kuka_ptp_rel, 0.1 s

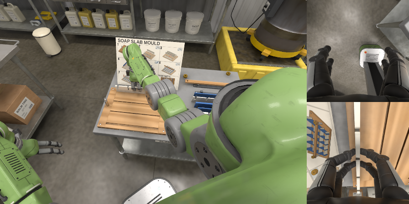R joints 8 37 29 25 141 115 -7, 642 -284 65, -4 -1 -100, -77 64 3, 3, tips 18 -9 145, 18 10 146, -18 9 145, -18 -10 146. L joints 10 -19 77 55 120 148 -160, 477 268 128, 0 0 -100, 0 -100 0, 126, tips 18 74 147, 18 -74 147, -18 -74 147, -18 74 147. Torso joints 737. Base. Head -33 55. Camera 95 -40 765, 48 -31 -82, -55 -84 0

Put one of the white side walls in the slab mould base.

R: PTP_REL {A1 0.14, A2 -0.23, A3 0.00, A4 0.20, A5 0.38, A6 -0.16, A7 -0.01}
R: GRIP(0.0)
